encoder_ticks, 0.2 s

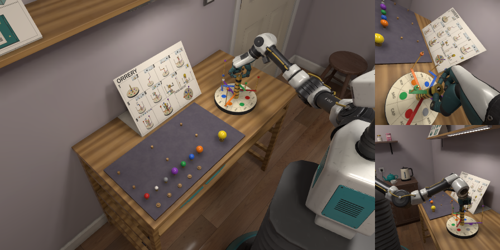R joints 40 51 64 68 -84 -47, 514 -555 950, 0 0 -100, 87 49 0, 13, tips 17 27 107, 17 65 108, 7 45 63, -10 43 56, -22 42 51. Torso joints 353. Base. Camera 185 590 1902, 32 -59 -75, -88 -48 0
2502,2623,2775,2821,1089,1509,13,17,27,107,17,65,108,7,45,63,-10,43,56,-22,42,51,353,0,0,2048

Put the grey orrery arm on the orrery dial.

2499,2618,2768,2818,1096,1503,0,18,47,97,21,46,97,7,44,63,-10,42,56,-21,42,51,353,0,0,2048
